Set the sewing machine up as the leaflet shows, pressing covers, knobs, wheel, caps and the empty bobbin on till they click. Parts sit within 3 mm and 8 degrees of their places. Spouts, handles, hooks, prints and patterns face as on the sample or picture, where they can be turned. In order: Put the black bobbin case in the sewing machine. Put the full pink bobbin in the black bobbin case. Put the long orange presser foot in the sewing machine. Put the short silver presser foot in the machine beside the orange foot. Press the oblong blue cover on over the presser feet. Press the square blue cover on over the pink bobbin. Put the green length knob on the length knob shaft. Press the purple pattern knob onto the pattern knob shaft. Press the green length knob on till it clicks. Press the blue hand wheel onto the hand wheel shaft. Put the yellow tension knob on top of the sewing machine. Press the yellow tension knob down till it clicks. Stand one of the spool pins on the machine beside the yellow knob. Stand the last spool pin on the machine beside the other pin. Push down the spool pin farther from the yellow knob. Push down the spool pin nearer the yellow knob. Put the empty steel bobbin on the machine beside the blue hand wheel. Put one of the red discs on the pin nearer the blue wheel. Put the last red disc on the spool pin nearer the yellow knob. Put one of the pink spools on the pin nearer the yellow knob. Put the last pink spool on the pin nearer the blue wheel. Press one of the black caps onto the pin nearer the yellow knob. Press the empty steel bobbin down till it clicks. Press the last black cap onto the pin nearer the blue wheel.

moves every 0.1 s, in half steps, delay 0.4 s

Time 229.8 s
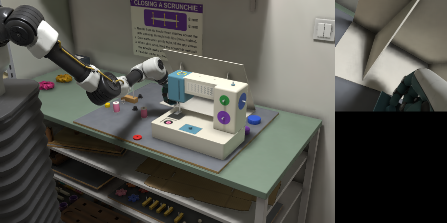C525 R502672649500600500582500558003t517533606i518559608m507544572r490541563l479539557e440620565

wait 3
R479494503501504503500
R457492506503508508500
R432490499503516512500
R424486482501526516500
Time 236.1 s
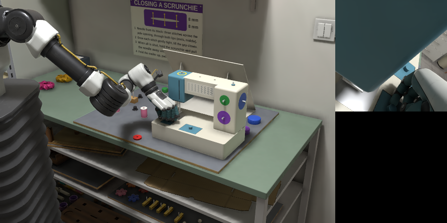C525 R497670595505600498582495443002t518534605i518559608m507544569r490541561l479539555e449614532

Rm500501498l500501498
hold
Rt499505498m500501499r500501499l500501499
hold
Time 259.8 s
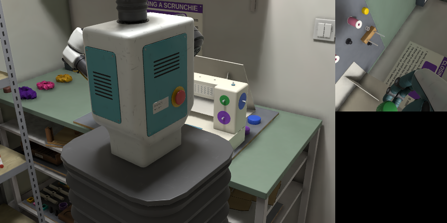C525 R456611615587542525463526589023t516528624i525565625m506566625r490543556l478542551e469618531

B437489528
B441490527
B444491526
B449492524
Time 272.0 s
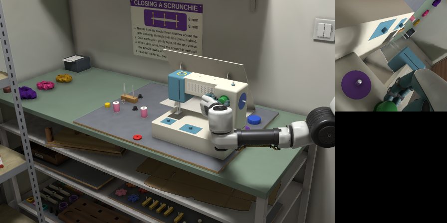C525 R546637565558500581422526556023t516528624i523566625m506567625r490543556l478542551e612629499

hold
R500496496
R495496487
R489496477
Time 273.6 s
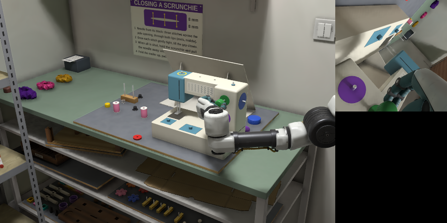C525 R542637560558500581422526556023t516528624i523566625m506567625r490543556l478542551e609627495

hold
hold
hold
R512496508499500502500
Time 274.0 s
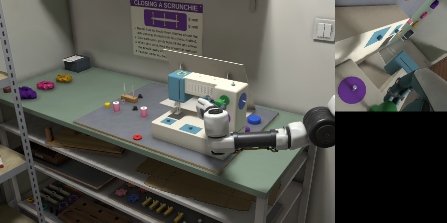C525 R542637560558500581422526556023t516528624i523566625m506567625r490543556l478542551e609627495

R518494517
R524494524t502528490
R520494523
R517496521
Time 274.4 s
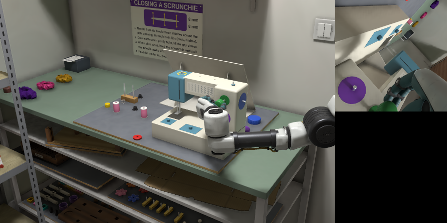C525 R542637560558500581422526556023t516528624i523566625m506567625r490543556l478542551e609627496

R518496519
R517496517
R519496520
R516498518
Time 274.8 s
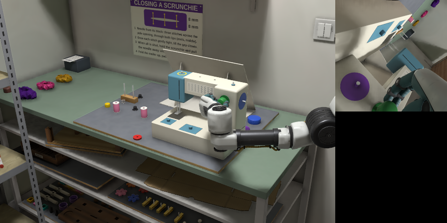C525 R545637564558501581421525556023t515528624i523566625m506567625r490543556l478542551e612628498

hold
R510502507
hold
hold
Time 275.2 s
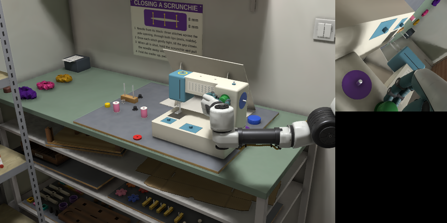C525 R547636567558501581421525556023t514528624i523565625m506567625r490543556l478542551e614630500

R507502503t507528490
hold
R504502500
R504502497
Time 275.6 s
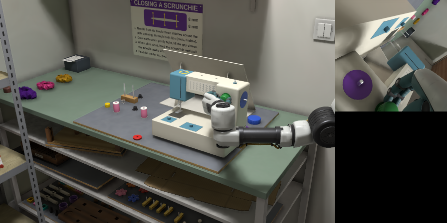C525 R548636568558501581421525556023t513528624i523565625m506567625r490543556l478542551e614630501

R500502496
R502500496
hold
hold
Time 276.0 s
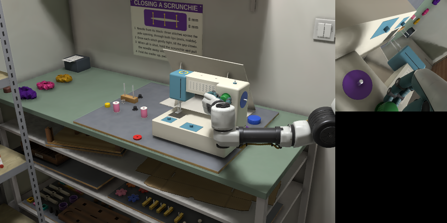C525 R548636568558501581421525556023t513528624i523565625m506567625r490543556l478542551e614630501

hold
Rt507529489
R506498501
R504498497
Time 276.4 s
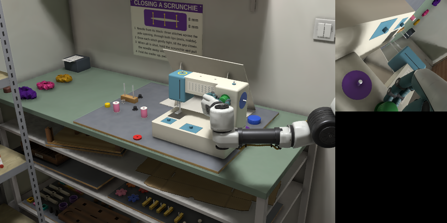C525 R547636566558501581421525556023t514528624i523565625m506567625r490543556l478542551e614629500

R501498494
hold
hold
Rt504528489
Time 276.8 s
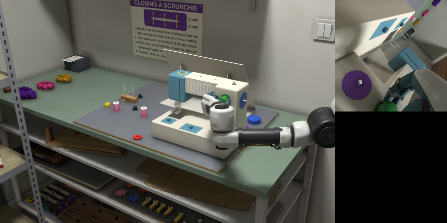C525 R547636566558501581421525556023t515528624i523565625m506567625r490543556l478542551e614629500

hold
hold
hold
R502496496
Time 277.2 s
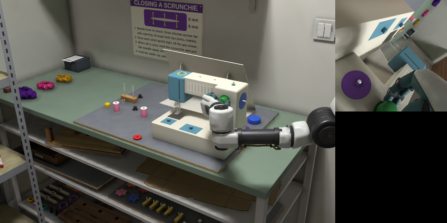C525 R546637566558501581421525556023t517528624i523566625m506566625r490543556l478542551e613629499

R500496496
Rt503528490i498483494
hold
hold
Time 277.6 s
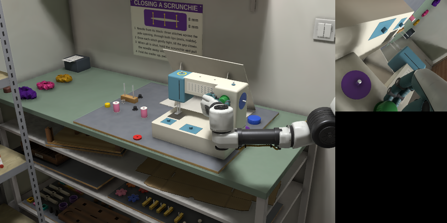C525 R546636566558501581421525556023t517528624i523566625m506566625r490543556l478542551e613629499

hold
hold
R501496494
hold
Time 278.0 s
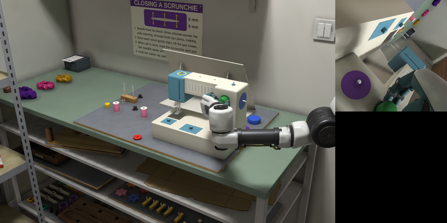C525 R546636565558501581421525556023t517528624i523566625m506566625r490543556l478542551e613629499

hold
hold
hold
Rt502528489
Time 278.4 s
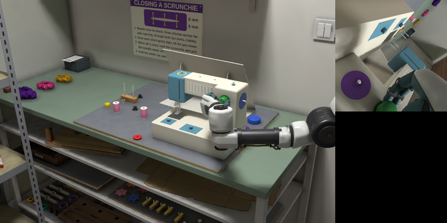C525 R546636565558501581421525556023t516528624i523566625m506566625r490543556l478542551e613629499

R502496496
R501496494
R499496493
hold
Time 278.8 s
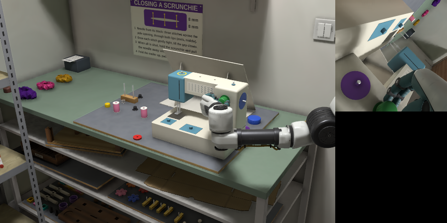C525 R546636565558501581421525556023t516528624i524566625m506566625r490543556l478542551e613629498

hold
hold
hold
hold
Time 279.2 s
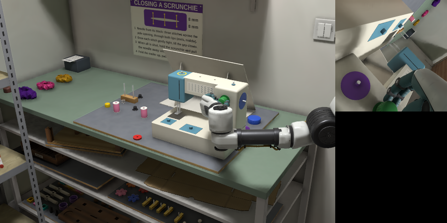C525 R545637565558501581421525556023t515528624i524566625m506567625r490543556l478542551e612629498

R503496499
hold
hold
hold
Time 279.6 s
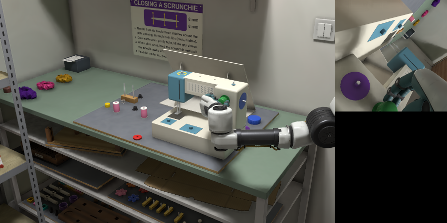C525 R545636564558501581421525556023t515528624i524566625m506567625r490543556l478542551e612629498

hold
R496496489
R490496480
R485496471
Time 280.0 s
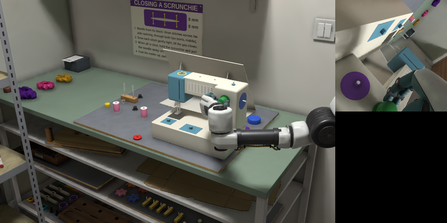C525 R545636564558501581421525556023t515528624i524565625m506567625r490543556l478542551e612629498

R484496473
R491496482
R497496492
hold
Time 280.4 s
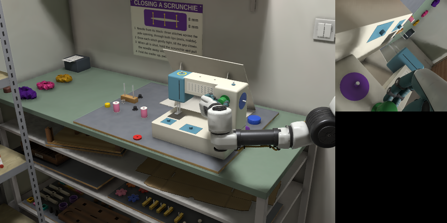C525 R544636563558501581421525556023t515528624i524565625m506567625r490543556l478542551e611628497

hold
hold
hold
hold
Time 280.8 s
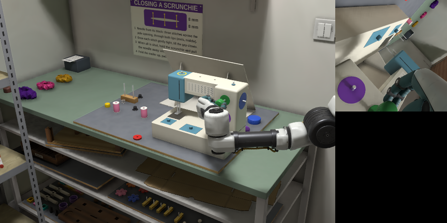C525 R542636560558501581421525556023t515528624i524565625m506567625r490543556l478542551e609627495

R503496499
R507496508
R515498516501498498500
R518498522
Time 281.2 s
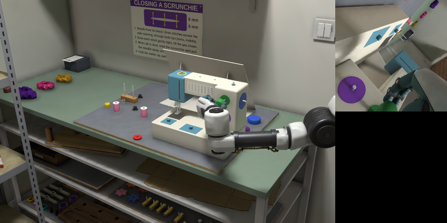C525 R542636560558501581421525556023t515528624i524565625m506567625r490543556l478542551e609627495

R518498519
R515494516
R512496512
R508496506
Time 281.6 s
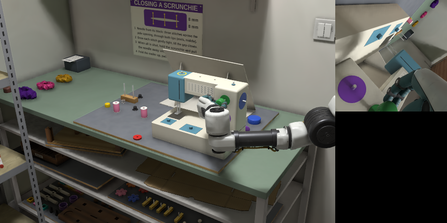C525 R543636561558500581421526556023t515528624i524565625m506567625r490543556l478542551e610628496

hold
hold
hold
Rt503526491i498484494
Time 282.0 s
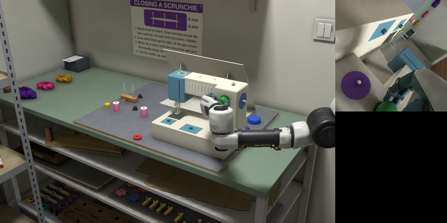C525 R546637565558500582421526556023t515528624i524565625m506567625r490543556l478542551e613629499

Rt502513497i499492498m500494498
Rt500499500i500501500m500501500
Rt500498500i500503500m500502500
Rt500496500i500504500m500504500
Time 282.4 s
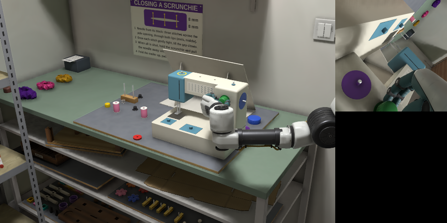C525 R546637565558500582421526556023t515528624i524565625m506567625r490543556l478542551e613629499

Rt500491500i499509500m500509500r500498502l500499502
Rt500492500m500509500r500499504l500499503
Rt500496500i500504500m500504500r500497505l501498506
Rm500499500r500499506l501499503
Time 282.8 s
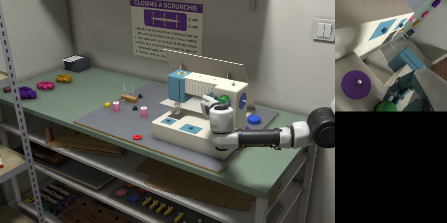C525 R546637565558500582421526556027t515526624i524567625m506568625r490543556l478542551e613629499

R496496489
R488496479r500500504l500500502
R481496469
R479496466r500500502
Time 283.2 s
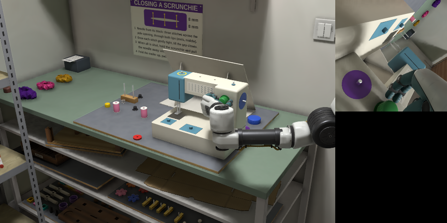C525 R546637566558500582421526556043t515518624i523575625m506577625r490541559l478541554e613629499

R484496473l500500502
Rr500500501
hold
Rl501499501
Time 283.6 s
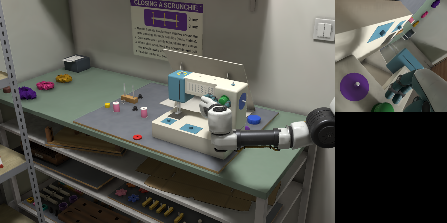C525 R544637563558500582421526556041t515519624i524575625m506575625r490540565l478540557e611628497

hold
hold
hold
Rt500498500i500503500m500501500
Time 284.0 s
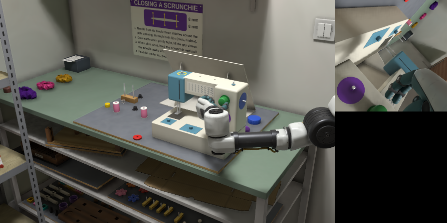C525 R542636559558500582421526556041t515519624i524575625m506575625r490540566l478540559e609627495

Rt500486501i500517499m500510500r500500506l500500501
Rt500467497i499532495m499529497r498508526l500500515
Rt500454487i498546485m498539492r496544547l497520540
Rt499462483i497535485m498541485r496578536l492561539
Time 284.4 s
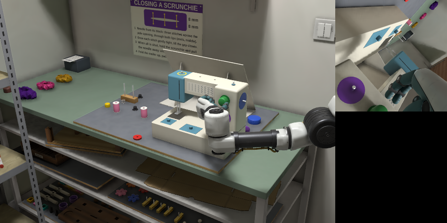C525 R542636560558500582421526556041t515519624i524575625m506575625r490540566l479539560e609627495

Rt499476484r498574513l488582509
Rt500491492i499509493r501545494l492562488
Rt501496496m500507495l499528483
Rr501511494l502508492
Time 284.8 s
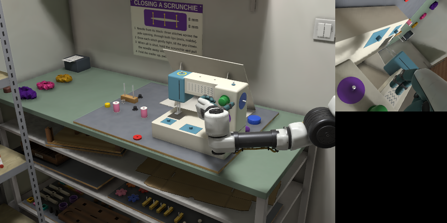C525 R542636560558500582421526556096t515488622i523607620m506601623r488549595l479539578e609627495

Rl501505494
R502496496t500501501i500499501m500499501r500504498l500502497
R504498491496498500500t500503502m500499501
R505498485487494499500t500501501m500499501
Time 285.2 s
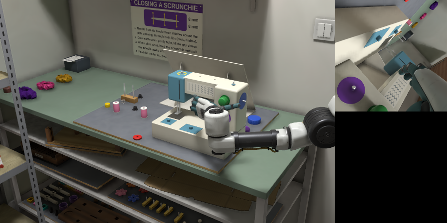C525 R542636560558500582421526556096t515464607i521629608m504628610r487623609l468621589e609627495

R510496478477490498500
R516490475470486499500l500500501
R525486474464482501500
R532482479462480502500
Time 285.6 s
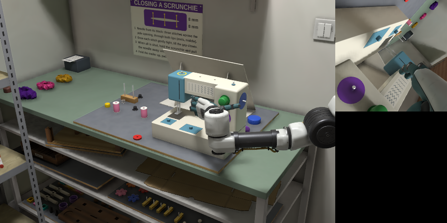C525 R542637559557500582421526555096t515465607i521629608m504629609r487630606l469624585e609627495

R538476489462478506500
R542472495463478509500
R542464500464478512500
R541458502465478513500
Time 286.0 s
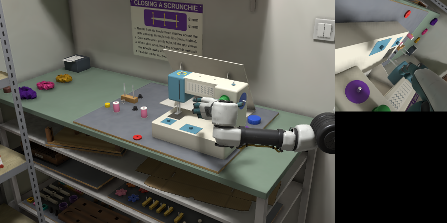C525 R545636555549518585416537540096t515465608i521628608m504629609r487629606l469624585e617632491

R537452502467476513500
R532450502470472512500
R524444500471470511500
R517442501473468505500
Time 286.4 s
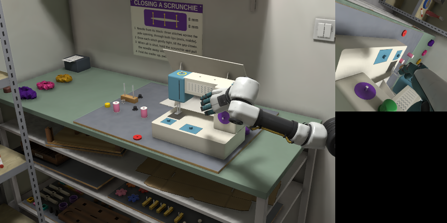C525 R551633554536539585410540520096t515465608i521628608m504629609r487629606l469624585e622634493

R509444504476468500500
R503448508480468495500
R500458513481470489500
R497466521482472483500
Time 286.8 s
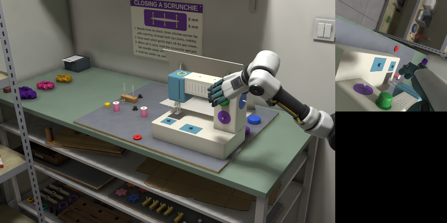C525 R556625555517558580406534496096t515465608i521628608m504629609r487629606l469624585e628635504

R496478531482474476500
R496488538481476475500
R498498543477478474500
R500502547472478474500
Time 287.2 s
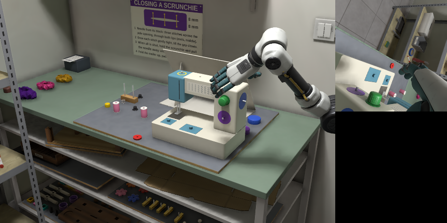C525 R557616556502568573410534472096t515465608i521628608m504629609r487629606l469624585e630629525

R504510548468480478500
R505512546464480483500
R506514543462480491500
R507512536462482496500
